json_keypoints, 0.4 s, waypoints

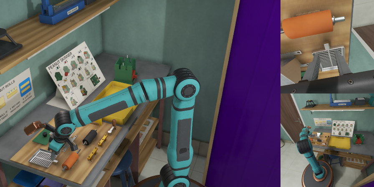R -61 593 66, 10 32 -94, -96 28 -1, 36. Base. Camera -1182 163 1146, 84 3 -54, 5 -100 2
{"arm": {"points": [-74.0, 554.8, 178.9, -34.6, 585.4, 66.2, -88.2, 601.3, 65.6]}, "base": [0.0, 0.0, 0.000]}

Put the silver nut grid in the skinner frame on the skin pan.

{"arm": {"points": [-74.6, 554.7, 136.7, -35.6, 585.4, 23.9, -89.0, 601.6, 23.6]}, "base": [0.2, -0.1, 0.000]}
